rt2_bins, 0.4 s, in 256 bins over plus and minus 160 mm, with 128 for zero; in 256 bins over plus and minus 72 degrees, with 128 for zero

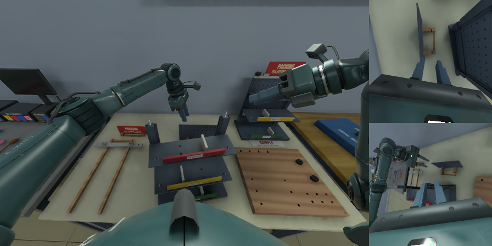R 426 -209 364, 46 61 -64, 35 -79 -50, 20. L 566 -5 189, -3 -27 -96, -96 27 -5, 28. Base. Head 0 42. Camera 113 0 555, 74 0 -67, 0 -100 0

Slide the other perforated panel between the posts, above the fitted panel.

0 128 128 128 128 128 128 208 153 134 97 123 134 149 190 128 128 128 128 128
